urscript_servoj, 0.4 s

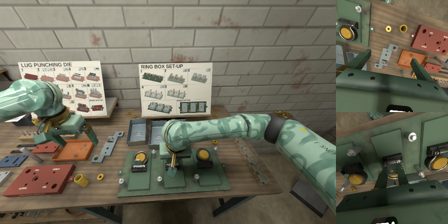R joints 79 22 -93 115 100 -107 128, 373 -41 95, 12 0 -99, 0 100 0, 26. L joints 89 68 -82 117 127 -114 88, 407 321 200, -1 0 -100, -2 100 0, 110. Torso joints 376. Base. Camera 138 -4 571, 76 -4 -65, -5 -100 0
servoj([1.3800, 0.3802, -1.6284, 2.0118, 1.7405, -1.8724, 2.2405]) # right
rq_move(196) # right
servoj([1.5469, 1.1801, -1.4261, 2.0423, 2.2105, -1.9913, 1.5329]) # left
rq_move(0) # left
set_torso([0.376])
set_base([0.000, 0.000, 0.0000])

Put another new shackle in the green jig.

servoj([1.3816, 0.3794, -1.6287, 2.0132, 1.7429, -1.8734, 2.2431]) # right
rq_move(144) # right
set_base([0.000, 0.000, 0.0002])
